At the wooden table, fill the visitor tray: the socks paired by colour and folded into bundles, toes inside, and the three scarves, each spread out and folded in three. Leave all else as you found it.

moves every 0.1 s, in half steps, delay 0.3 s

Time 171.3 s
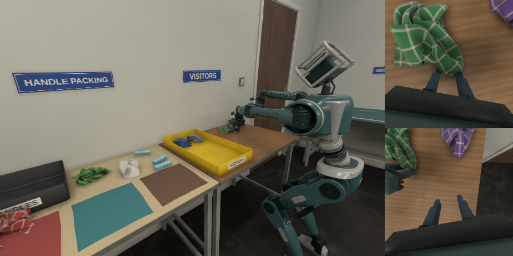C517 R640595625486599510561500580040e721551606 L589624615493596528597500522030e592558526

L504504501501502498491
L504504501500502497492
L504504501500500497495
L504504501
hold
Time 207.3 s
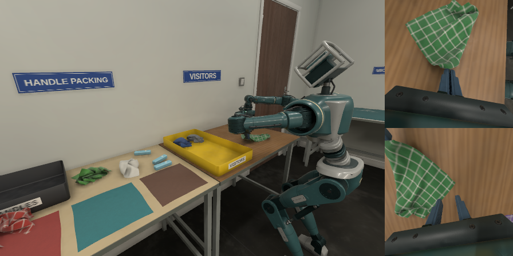C517 R609605598495600496425499566031e687556598 L597615548539587530561500421002e554561461

R494508495502476497500
R494508495501478498500
R492508497501478498500
R494510498501480498500
R494510498501482498500
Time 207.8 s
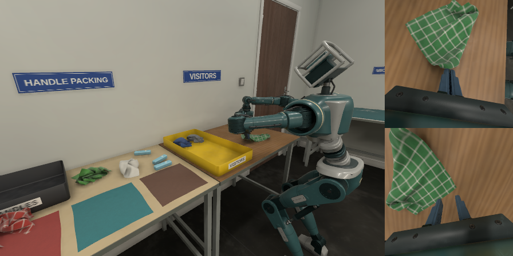C517 R607608596499600497410500545031e683556596 L597615548539587530561500421002e554561461

R492510497501482498500
R492508497501484498500
R495510496501486498500
R497510498501486498500
R496510499501488498500
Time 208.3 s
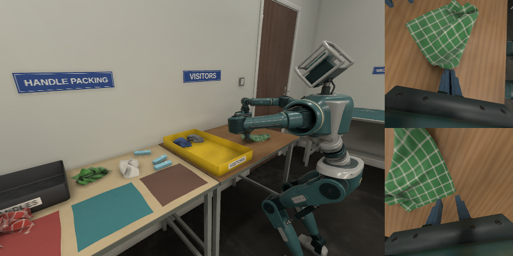C517 R605610596501600498405501530031e680557594 L597615548539587530561500421002e554561461

R496510499501490498500
R497512498501490498500
R497512498501490498500
R497512498500492500500
R498512499500494500500
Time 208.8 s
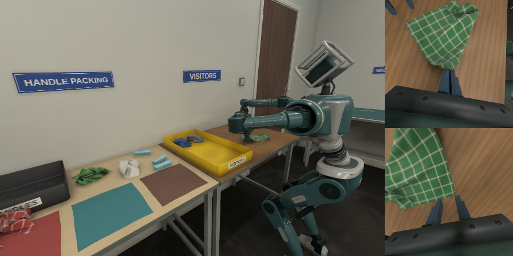C517 R604613595503600499402503519031e678558593 L597615548539587530561500421002e554561461

R500512500
R498512499500496500500
R498512499
R499512502
R499514502
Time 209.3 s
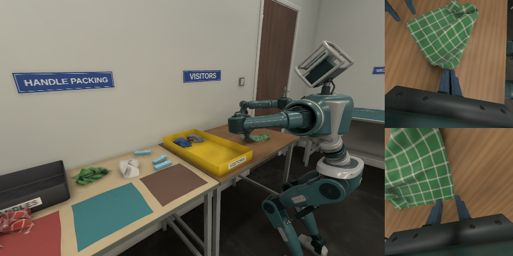C517 R604617595503600499401503513031e677559592 L597615548539587530561500421002e554561461

R500518500
R501522498
R500524500
R500524500
R500522500
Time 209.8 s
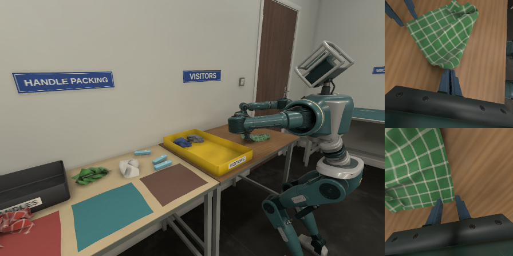C517 R604622595503600499401503513031e677562592 L597615548539587530561500421002e554561461

R500514500
hold
hold
R506504499500500500490
R508504499500500500490
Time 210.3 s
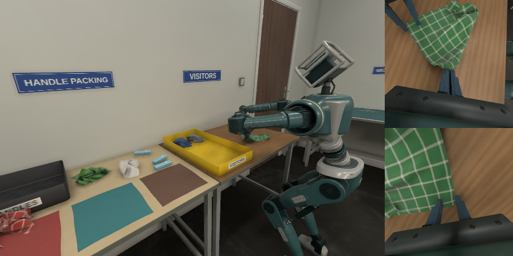C517 R604625595503600499401503513031e677564591 L597615548539587530561500421002e554561461

R511502498500500500490
R511502498500500500490
R508502499500500500491
R507502500500500500494
hold
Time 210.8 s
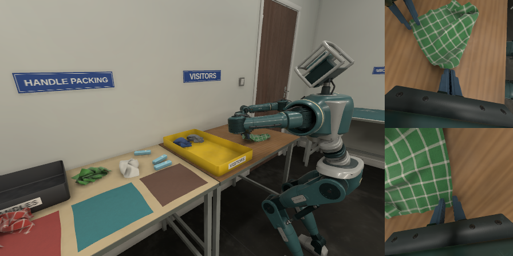C517 R606625594502600500401502512011e679564593 L597615548539587530561500421002e554561461

R503502500
hold
hold
hold
hold
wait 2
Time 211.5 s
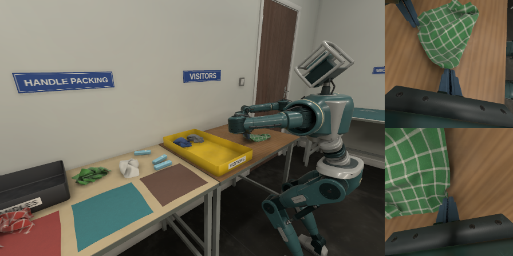C517 R607625594502600500401502512002e680564594 L597615548539587530561500421002e554561461

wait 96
R514472501494510501500 L500476503499500502500
R528442499490520503500 L501452506
R534428498489524504500 L504442505498500503500
R532430494489522504500 L504444505e499468512
R532432494489522504500 L504446505499500502500
R532432494489524504500 L502446504498500503500
R532434491489522504500 L502444504
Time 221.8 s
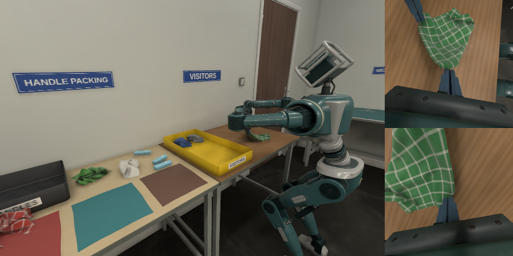C517 R613611594499600492404501528002e689559599 L598603549538588530561500421002e554555463

R531434488491522506500 L504444505
R532436487491522506500 L505446504
R532436487488522506500 L503446502
R532436484488522506500 L503446502
R533436482490522507500 L506448502
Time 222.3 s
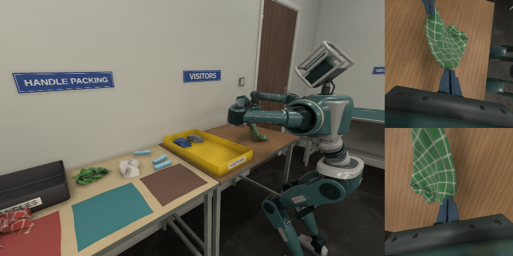C517 R622593591490598484413499548002e700553604 L599588551537588529561500421002e554549465

R533436482490522507500 L506446502
R534438481490522507500 L504446501
R534438478490522507500 L504448501
R532438477490522510500 L504448501
R532440477490522510500 L506448499499500502500e507468508
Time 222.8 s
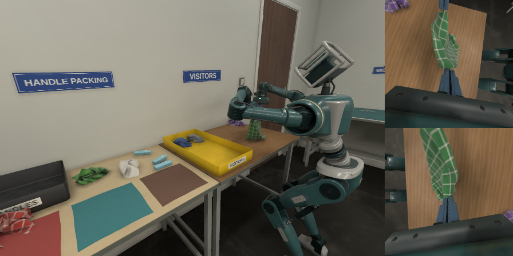C517 R632573586478595477427499568002e712548606 L600571551537588529561500421002e555543468

R532444477491520508500 L506452499
R521466486494512505500 L504470498
R506488495497504500500 L500490500
hold
hold
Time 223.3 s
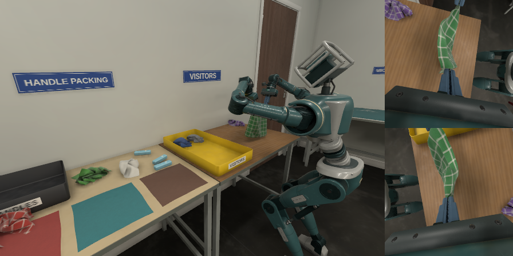C517 R640560581467591475439499579002e723545606 L602560551537589529561500421002e556537470

hold
hold
hold
hold
hold
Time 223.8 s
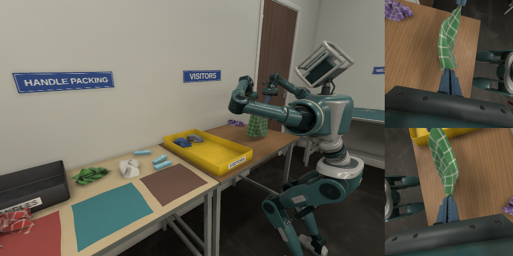C517 R639560581468591475439500579002e722544606 L601560551537589529561500421002e556537470

hold
hold
hold
hold
hold
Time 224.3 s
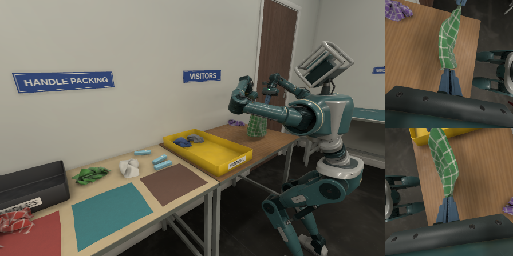C517 R639560581468591475439500579002e722544606 L601560551537588529561500421002e556537470

hold
hold
hold
hold
hold
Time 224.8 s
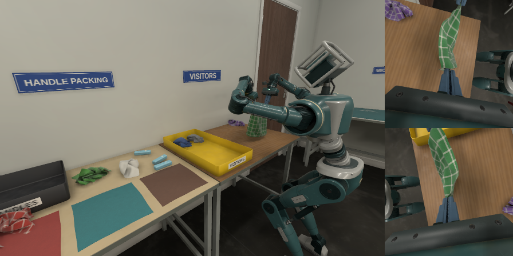C517 R639560581468591475439500579002e722544606 L601560551537588529561500421002e556537470

hold
hold
hold
hold
hold
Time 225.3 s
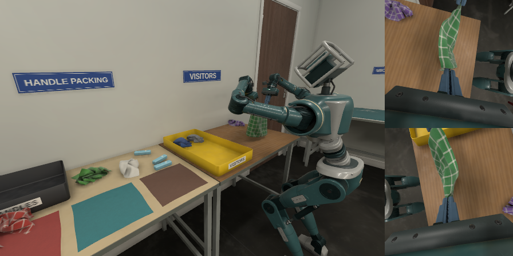C517 R639560581468591475439500579002e722544606 L601560551537588529561500421002e556537470

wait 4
R508470489498500503500 L507474488502500497500
R518440479494500508500 L515450476504500495500
R526432472494500508500e519472494 L521444468504500495500
R526442472494500508500 L521452468504500495500
R524456468495500506500 L522462467504500495500
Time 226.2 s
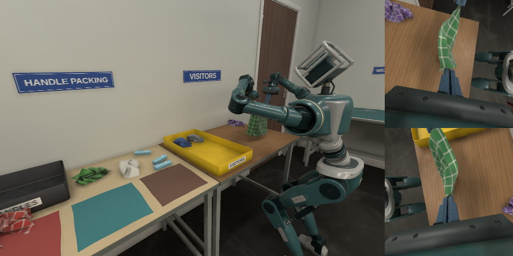C517 R641554578465590473439500579002e723542606 L603555549538587530561500421002e556535469

R525468466495500506500 L524470465
R526478465496500505500 L525480464502500497500
R529486464495500504500 L528486463501500496500
R530490460495500504500 L528492459501500496500
R531492458496500505500 L531492458502502497500e500494470
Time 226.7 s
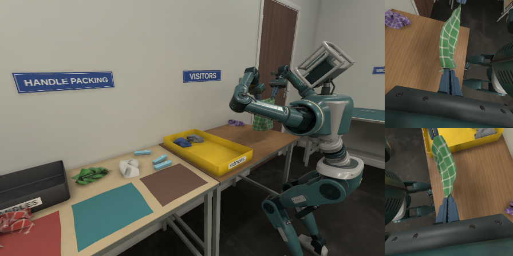C517 R649542570460586469439500579002e729538605 L610545540541585533561501421002e557533463

R534494455 L532494457
R532496457499500502500 L531498456501500498500
R519498474 L518500473
R506500492
hold
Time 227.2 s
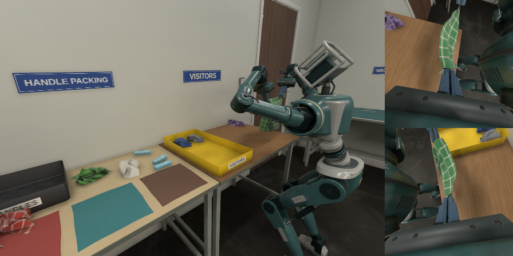C517 R657540558457584467439499579002e735538604 L619543528544583534561501421002e557532455

L500500500
hold
L500500500
hold
hold
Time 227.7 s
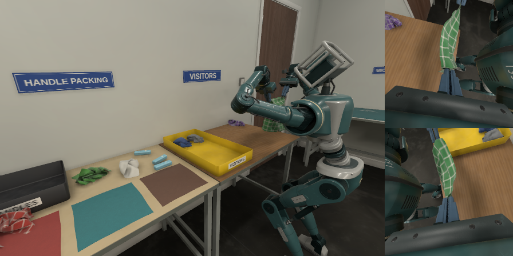C517 R658540557457584467439500579002e736538603 L619543527544583534561500421002e557532455

hold
hold
hold
hold
hold
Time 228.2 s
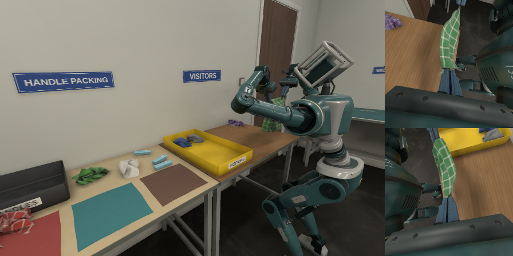C517 R658540557457584467439500579002e736538603 L619543527544583534561500421002e557532455

hold
hold
hold
hold
hold
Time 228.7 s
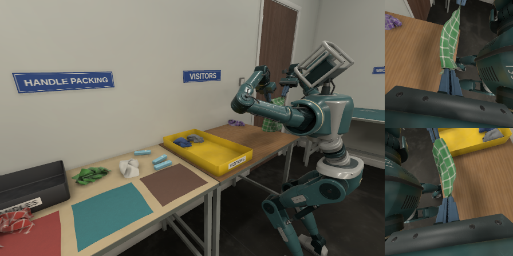C517 R658540557457584467439500579002e736538603 L619543527544583534561500421002e557532455

hold
hold
hold
hold
R505500504 L497500498
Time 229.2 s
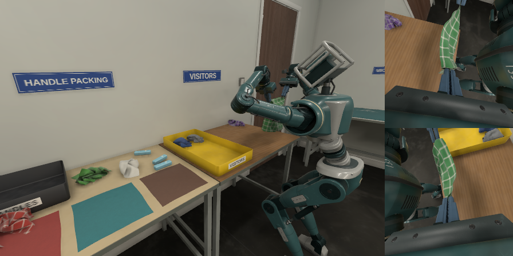C517 R658540557457584467439500579002e736538603 L619543527544583534561500421002e557532455

R508500506 L494498495
R508502506 L492498494
R508502506 L490498493
R510502507 L490498493
R510502507 L492498494
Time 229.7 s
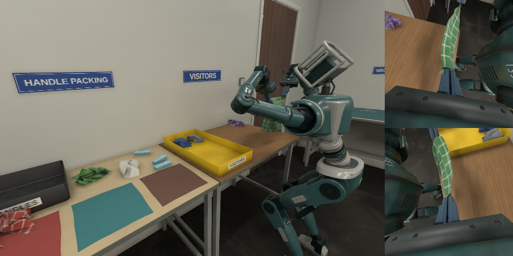C517 R659540558457584467439500579002e737538603 L618542526544583535561500421002e557532454

R508502506 L492498494
R508502506 L492498494
hold
L498500499
hold
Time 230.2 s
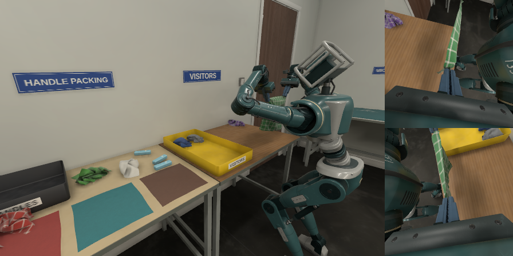C517 R662541560457584467439500579002e740540603 L616542524544583534561500421002e557534451

hold
hold
hold
hold
hold
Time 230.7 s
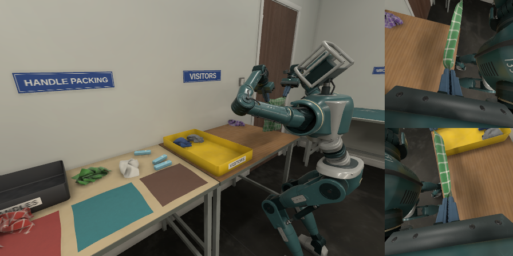C517 R662541560457584467439500579002e740540603 L616542524544583534561500421002e557534451

hold
hold
hold
hold
hold
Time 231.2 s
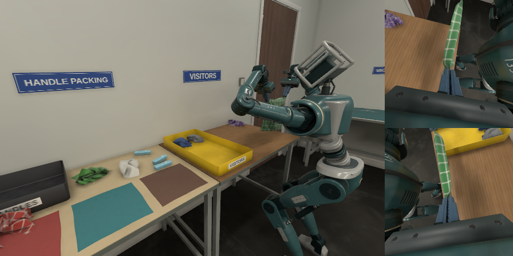C517 R662541560457584467439500579002e740540603 L616542524544583534561500421002e557534451

hold
hold
hold
hold
hold
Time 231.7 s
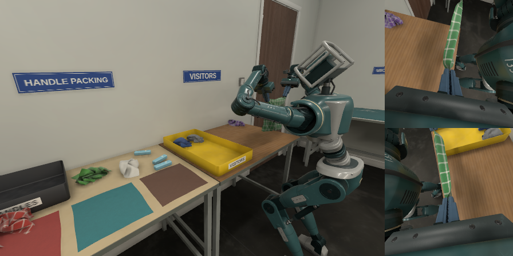C517 R662541560457584467439500579002e740540603 L616542524544583534561500421002e557534451

hold
hold
R499526502 L500524500
R500554503 L497548500497500500500
R499564504 L496556502496500502500
R499558504501498498500 L498552503
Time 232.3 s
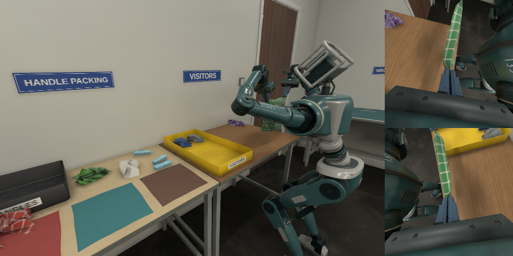C517 R662545560457584467439500579002e741541603 L616546524544583534561500421002e556535451

R498554503e518518496 L498550503499500502500
R496552505501500498500 L495548504498500503500e498510489
R494548511501502498500 L493546510499500504500
R488546516503502500500 L489542514501500506500
R483542522504502498500 L484540521499498504500
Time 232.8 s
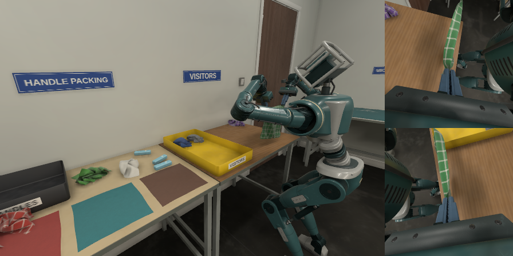C517 R661559561458585467438500579002e746548602 L615559525542585532561499421002e556540448

R478538529505502496500 L480538527499498504500
R475536534507502498500 L475538534501498506500
R472538537507502498500 L474536538501498506500
R474538535506502499500 L475536536501498506500
R474538535506502499500 L474538535501498506500
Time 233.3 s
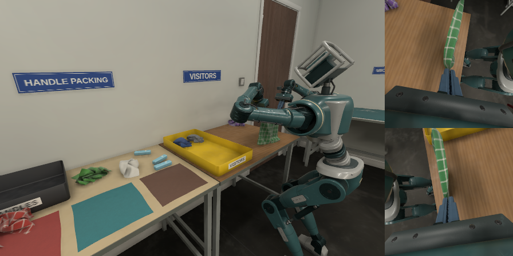C517 R656571568459587471440498580002e745552603 L610570531538587532562502422002e555543451

R475536534507502500500 L475538534501498506500
R476538532507502500500 L476538532501498506500
R477538530506504499500 L479536532502498507500
R476538532506504499500 L476536532502496507500
R476536532507502500500 L476536532501496506500
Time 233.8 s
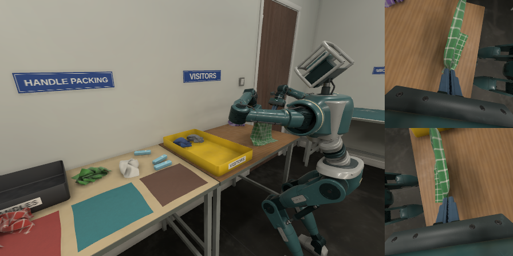C517 R649581577460589477441494580002e741556604 L602581541533589533563505423002e554546457

R476538532506502499500 L478538533502498504500
R475538534506502499500 L476538535504498505500e501504518
R475538534507502500500e486508502 L475538534502498507500e501504518
R475536534506502502500 L475534534501498506500
R475536534504502501500 L476536535502498504500
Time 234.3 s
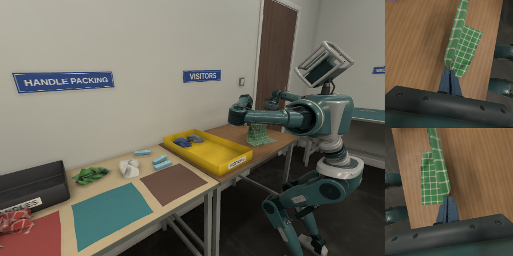C517 R642593587460590483443490581002e736561605 L595592551526590535565510424002e554549462

R475540534506502499500 L475540536501498506500
R472540534506502499500 L474540535501498506500
R472540537504502498500 L474540535501498506500
R472542537505502496500 L475540536501498506500
R474540535507502498500 L474540538499498504500
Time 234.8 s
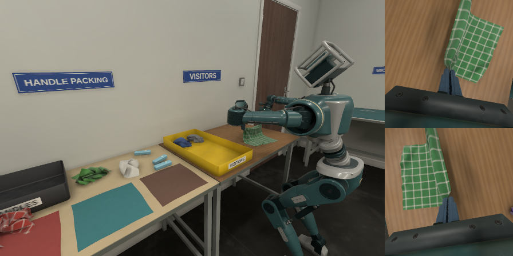C517 R634604596460591488444486582002e731564605 L587603560521591535565514425002e554553469

R474538535506502499500 L472538537499500504500
R472534537504502498500 L472534537499500504500
R472530537504500498500 L474530538499498504500
R474524535504500498500 L474526538499498504500
R474522535 L474522535499500504500
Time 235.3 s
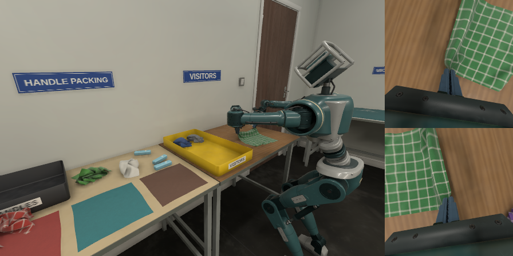C517 R627614605462592492445484582002e723568605 L581613569518592534565515426002e556557477

R471520536502500497500 L474518535499500504500
R472518537502500497500 L475518536
R474512535 L474516538499500502500
R476510532501500498500 L475512534499500502500
R484506521 L484504521
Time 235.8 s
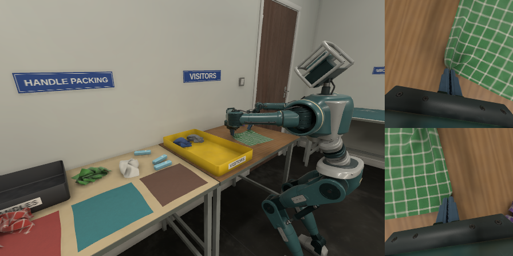C517 R620620615465593494444484581002e712569604 L573619579514593533565516426002e559560487

hold
hold
L500500500
hold
R500506500 L498504503
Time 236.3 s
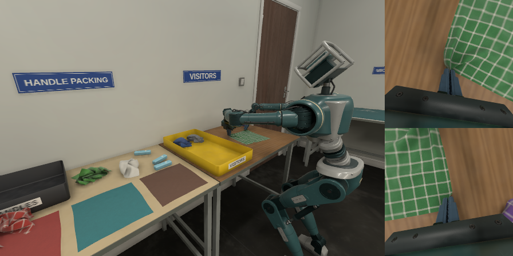C517 R616621620465594494444484581002e708570604 L569620583514594532565516425002e561561491

R500510500500500500507 L496506505499500502507
R499508502 L499506504
L499502502500500500500
hold
R501500498500500500515 L498500499500500500514
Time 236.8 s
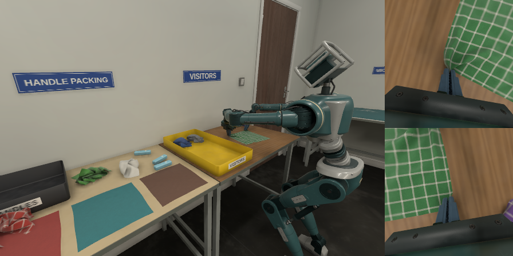C517 R616623620465594494444484581008e707570604 L569621584513594532564516425008e562562493

hold
R500500500
hold
R500500500502500501508 L498500499500500500508
R500500500
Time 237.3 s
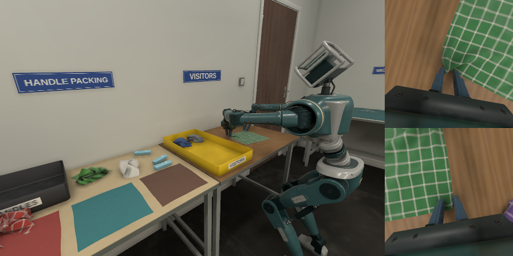C517 R616623620465594494444484581023e708570604 L569621584513594532564516425022e562562492

R500500500501502498500 L497498500
R500494500499502494500 L496494502497502500500
R502486501499502492500 L495488504493504502500
R503474502500504487500 L491478506488508506500
R503464502500504483500 L490472507483510510500
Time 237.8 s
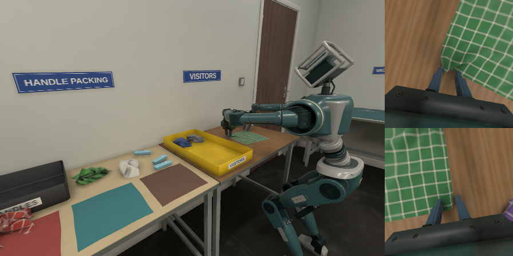C517 R616622620467594495444484581031e707570604 L568621584513594531564516425030e562561493

R503458502500506477500 L487464508478512509500
R505458504501508476500 L486462509478512509500
R503472502501504486500 L492476507485508506500
hold
hold
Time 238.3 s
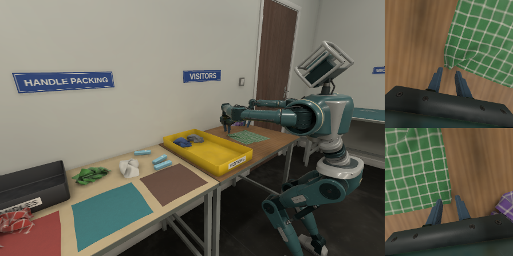C517 R617613620483599497446494584031e699562603 L565612586510598514556507417030e568555504

hold
hold
R494526498493504492495 L511524518492504497496
R488550496487508488500 L524548535485506494500
R490552497490506490500 L523552530486504495500
R498538499 L509538512
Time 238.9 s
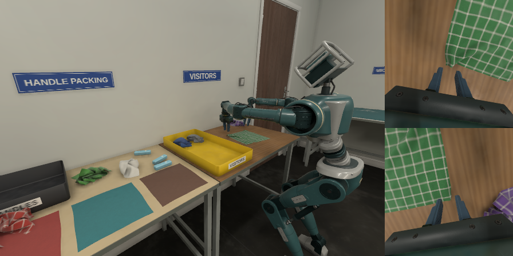C517 R617612621485599496447495585030e695562602 L565612586509599511555504416029e572555509

R501526498 L500526500
R500522500 L500522500
R499516502 L499516502
R500510500 L500512500
R500506500
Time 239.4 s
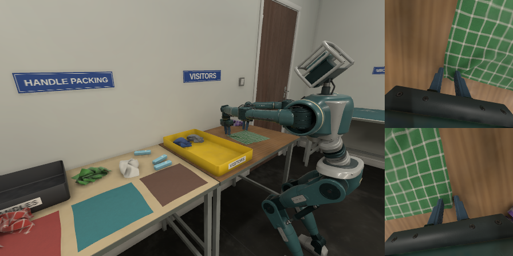C517 R616624620491599491450503586026e691566599 L568623591512599503552496415026e581561518

hold
hold
R504502495500500500490 L502506494500500500490
R504502491500500500483 L504506491500500500490
R504502491 L506506489500500500490
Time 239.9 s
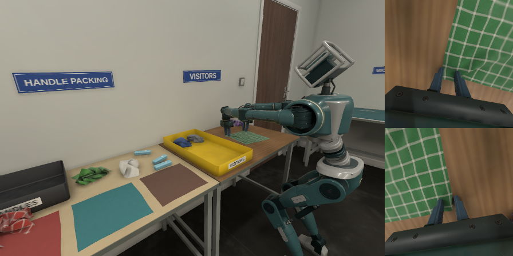C517 R616625620491599491450503586026e691566599 L568624591512599504552497415026e581561518

R503502492500500500493 L506504489500500500492
R504502495500500500497 L503504492500500500494
R502502497 L502504497
R503504500500502500505
hold
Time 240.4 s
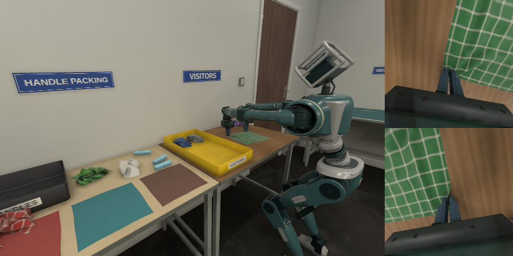C517 R617625618491599491450503586002e693567600 L569624589511599504552498415003e577561514

R502502501500500500500 L500504497
R500502500500500500495 L500504497500500500495
hold
hold
hold
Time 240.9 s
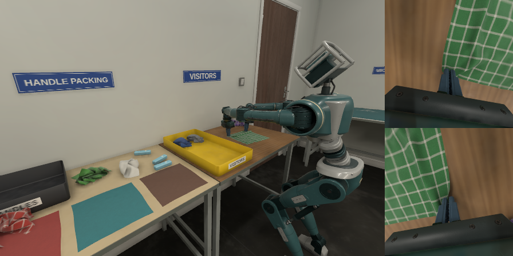C517 R617625617490599492450503587002e694567600 L570624589511599505552498415002e577561514

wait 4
R500494500 L498496503
R501484498502500501500 L495488506502500501500
R504476498503500502500 L496480509
R504478498504500501500 L494480508502498501500
R503488500 L498488506502498501500
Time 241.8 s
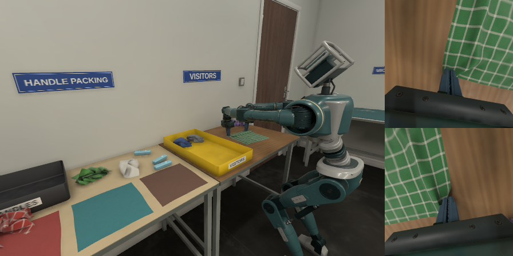C517 R617623617490599492450502587002e694566601 L569622590511599505552499415002e577560514

R500496500 L499496502
hold
hold
hold
hold
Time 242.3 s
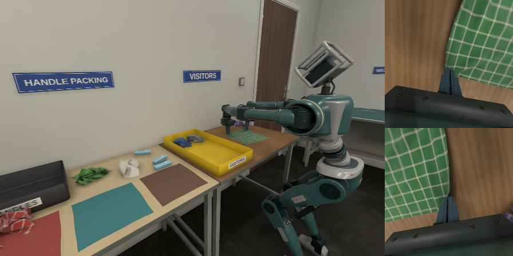C517 R618620617490599494450500587002e696565601 L569620591510599506553500415002e577559515

R507488490509502504500 L507486490508500506500
R516474479516504509500 L514472481516500509500
R518470476517504510500 L516470475518500509500
R517478478516502509500 L518476476517500508500e458476449
R516484479516502509500 L518484479516500509500
R517488480516504509500 L516486479516500509500
R517494480517504508500 L517492478516500509500
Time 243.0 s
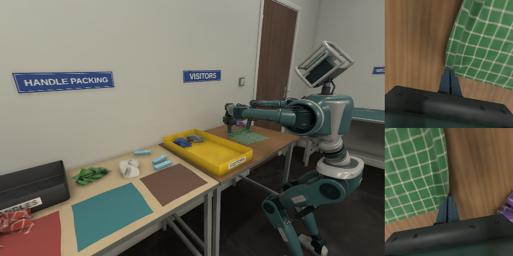C517 R621615612482598506453486587002e705563604 L572615586503598518552514416002e567554502

R516496479517504508500 L516494479518500509500
R516496479518504509500 L516498479518500509500
R516500479518504509500 L517500478516500509500
R516504479516504509500 L518502479516500509500
R517504478516504509500 L517504478518500509500
